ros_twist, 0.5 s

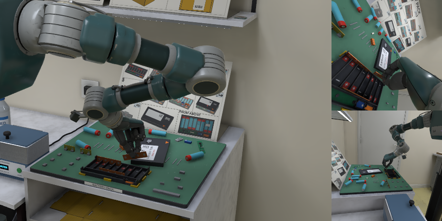R 381 -181 70, 4 -36 -93, 100 -1 5, 0, tips 15 42 124, 23 53 125, 7 53 125, -10 43 56, -22 42 51. Base. Camera -780 -726 677, 88 34 -34, 37 -93 4

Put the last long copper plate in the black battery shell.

twist: {linear: {x: -0.007, y: 0.002, z: -0.022}, angular: {x: 0.02, y: -0.04, z: 0.00}}
gripper: {position: 0.000}
thumb: {thumb_x: 0.000, thumb_y: 0.000, thumb_z: 0.000}
index: {index_x: 0.000, index_y: 0.000, index_z: 0.000}
middle: {middle_x: 0.000, middle_y: 0.000, middle_z: 0.000}
ring: {ring_x: 0.000, ring_y: 0.000, ring_z: 0.000}
little: {little_x: 0.000, little_y: 0.000, little_z: 0.000}
cmd_vel: {linear: {x: 0.000, y: 0.000}, angular: {z: 0.000}}
